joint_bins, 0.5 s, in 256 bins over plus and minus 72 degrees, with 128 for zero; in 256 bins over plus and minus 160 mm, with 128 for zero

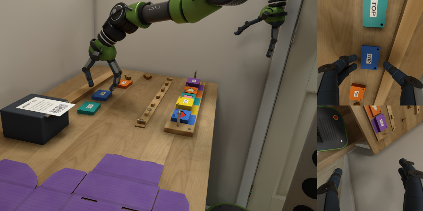R joints 2 -42 136 -1 -110 -2, 231 -225 207, 41 0 -91, 91 0 41, 126, tips 0 -75 146, 12 74 147, -12 74 147. L joints -2 10 66 -28 -42 -136, 566 241 48, 0 0 -100, 89 45 0, 59, tips 0 39 145, 12 -37 147, -12 -37 147. Torso joints 816. Base. Camera -105 880 373, 52 -76 -39, -80 -59 9

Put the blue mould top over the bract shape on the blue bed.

128 128 128 128 128 128 255 128 128 128 128 128 128 128 128 128 128 128 128 128 128 129 121 128 128 128 128 128 128 128 128 128 128 128 128 128
